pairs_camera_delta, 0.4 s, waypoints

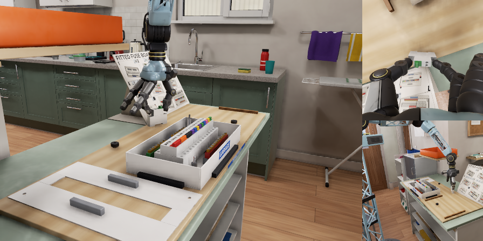R -90 -50 1106, -2 96 29, -76 17 -62, 50, tips 0 -38 176, 30 122 159, 0 35 178, -30 125 157. Camera 352, 2 -96 -29

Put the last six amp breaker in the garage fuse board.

position x=+0 y=+4 z=+1 rotation rx=+0.1 ry=-0.1 rz=+0.1 grip=-11 thumb thumb_x=+0 thumb_y=+6 thumb_z=+1 index index_x=+0 index_y=+3 index_z=-3 middle middle_x=+0 middle_y=-6 middle_z=+1 ring ring_x=+0 ring_y=+0 ring_z=+1
